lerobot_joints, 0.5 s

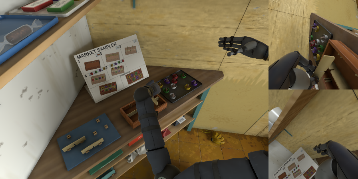R joints 70 27 -58 138 14 -90 145, 490 18 368, 52 84 -19, 85 -53 0, 96, tips 15 -12 123, 21 106 124, 4 106 125, -13 107 122, -28 104 102. L joints 29 44 -13 93 79 -65 -83, 618 303 90, 62 1 -78, -13 99 -9, 0, tips 15 -40 124, 24 -52 126, 6 -54 125, -10 -43 56, -22 -42 51. Torso joints 658. Camera 125 591 693, 65 -26 -71, -41 -91 -3
{"right_j1.pos": 70.1, "right_j2.pos": 27.0, "right_j3.pos": -58.4, "right_j4.pos": 137.5, "right_j5.pos": 13.9, "right_j6.pos": -90.4, "right_j7.pos": 145.3, "right_grip.pos": 100, "right_thumb_x.pos": 15.0, "right_thumb_y.pos": -12.0, "right_thumb_z.pos": 123.1, "right_index_x.pos": 21.1, "right_index_y.pos": 105.6, "right_index_z.pos": 124.2, "right_middle_x.pos": 4.0, "right_middle_y.pos": 106.3, "right_middle_z.pos": 125.3, "right_ring_x.pos": -12.5, "right_ring_y.pos": 106.7, "right_ring_z.pos": 121.6, "right_little_x.pos": -28.1, "right_little_y.pos": 104.4, "right_little_z.pos": 102.2, "left_j1.pos": 29.4, "left_j2.pos": 43.9, "left_j3.pos": -12.6, "left_j4.pos": 92.6, "left_j5.pos": 78.7, "left_j6.pos": -65.2, "left_j7.pos": -83.1, "left_grip.pos": 0, "left_thumb_x.pos": 15.0, "left_thumb_y.pos": -39.5, "left_thumb_z.pos": 124.0, "left_index_x.pos": 24.3, "left_index_y.pos": -52.2, "left_index_z.pos": 125.8, "left_middle_x.pos": 6.2, "left_middle_y.pos": -53.8, "left_middle_z.pos": 125.1, "left_ring_x.pos": -10.1, "left_ring_y.pos": -43.4, "left_ring_z.pos": 55.7, "left_little_x.pos": -22.1, "left_little_y.pos": -41.7, "left_little_z.pos": 50.7, "t1.pos": 658.0}

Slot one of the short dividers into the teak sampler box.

{"right_j1.pos": 70.1, "right_j2.pos": 27.0, "right_j3.pos": -58.4, "right_j4.pos": 137.5, "right_j5.pos": 13.8, "right_j6.pos": -90.4, "right_j7.pos": 145.3, "right_grip.pos": 100, "right_thumb_x.pos": 14.9, "right_thumb_y.pos": -12.0, "right_thumb_z.pos": 123.1, "right_index_x.pos": 21.1, "right_index_y.pos": 105.6, "right_index_z.pos": 124.3, "right_middle_x.pos": 3.9, "right_middle_y.pos": 106.3, "right_middle_z.pos": 125.3, "right_ring_x.pos": -12.6, "right_ring_y.pos": 106.7, "right_ring_z.pos": 121.6, "right_little_x.pos": -28.1, "right_little_y.pos": 104.3, "right_little_z.pos": 102.2, "left_j1.pos": 26.6, "left_j2.pos": 43.5, "left_j3.pos": -11.6, "left_j4.pos": 93.1, "left_j5.pos": 78.4, "left_j6.pos": -62.4, "left_j7.pos": -82.5, "left_grip.pos": 0, "left_thumb_x.pos": 16.8, "left_thumb_y.pos": -50.6, "left_thumb_z.pos": 120.1, "left_index_x.pos": 22.3, "left_index_y.pos": -45.5, "left_index_z.pos": 123.2, "left_middle_x.pos": 5.8, "left_middle_y.pos": -49.3, "left_middle_z.pos": 123.1, "left_ring_x.pos": -10.4, "left_ring_y.pos": -42.8, "left_ring_z.pos": 55.9, "left_little_x.pos": -21.8, "left_little_y.pos": -41.7, "left_little_z.pos": 50.6, "t1.pos": 658.0}
